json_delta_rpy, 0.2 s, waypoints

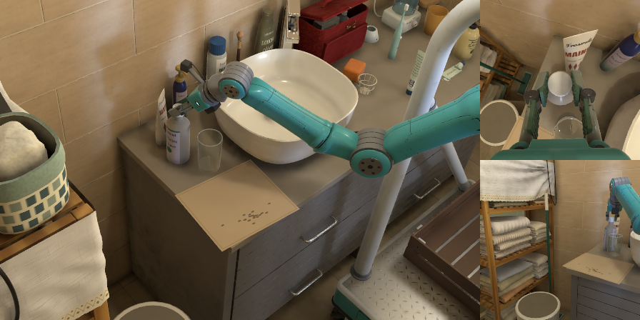R 748 -715 193, 26 -66 -71, -93 -37 0, 31. Camera 1556 333 1340, -50 -49 -71, -75 66 7

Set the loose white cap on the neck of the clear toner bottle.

{"arm": {"position": {"x": 0.7, "y": 0.3, "z": -6.5}, "grip": 0.26}}
